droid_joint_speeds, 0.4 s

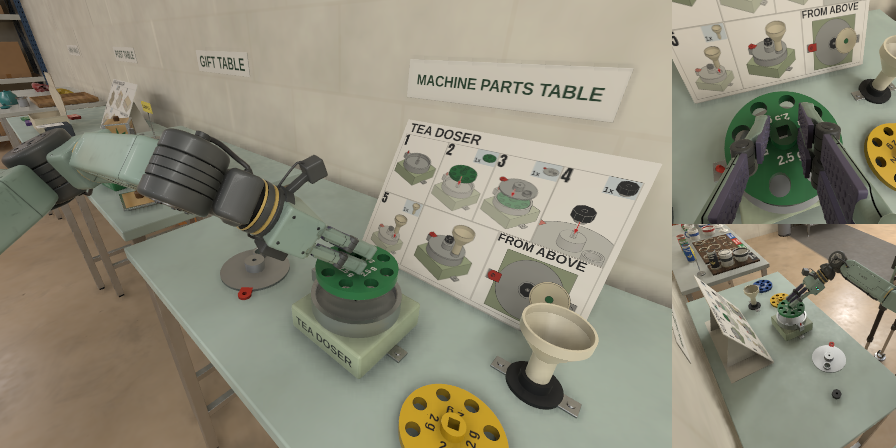R joints -47 101 72 127 118 76 -69, 752 -174 155, 75 -23 -62, -30 -96 0, 27. Torso joints 601. Camera 454 -448 425, 61 63 -49, 71 -70 -1

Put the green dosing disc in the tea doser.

[0.00, -0.03, 0.05, 0.03, 0.06, -0.01, -0.03, 0.86, 0.000]
